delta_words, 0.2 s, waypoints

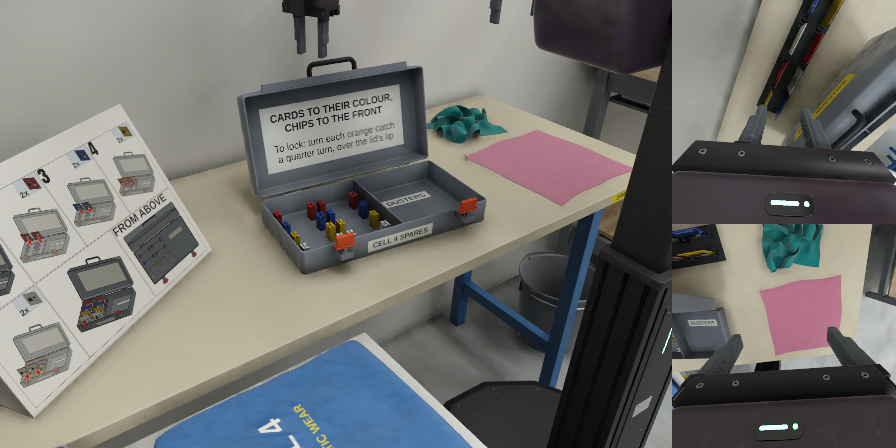R 385 309 1342, 0 100 0, 86 0 52, 110. L -51 363 1265, 0 100 0, 83 0 -56, 43. Base. Camera 638, 0 53 85, 100 0 0

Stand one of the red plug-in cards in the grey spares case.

R right 0 L left 1 down 16 away 3 cw 8 close 7 B500500500
